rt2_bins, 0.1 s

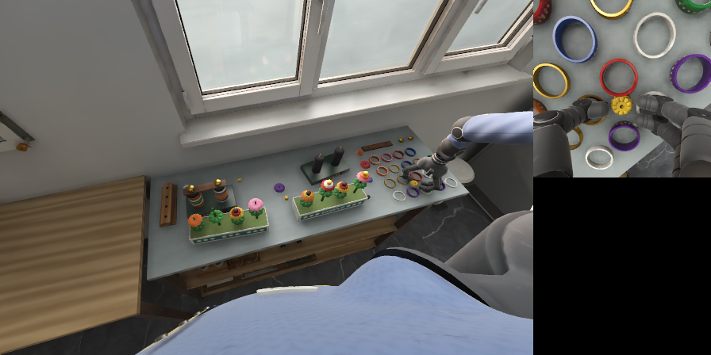R 508 -876 750, 1 0 -100, -79 -61 -1, 38, tips 0 -31 158, 15 30 159, -15 29 159. Base. Head -15 55. Camera 123 -29 1653, 55 -14 -82, -26 -97 -1

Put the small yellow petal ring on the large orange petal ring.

0 128 128 128 128 128 128 191 128 128 128 128 128 128 128 128 128 128 128 128 128 128
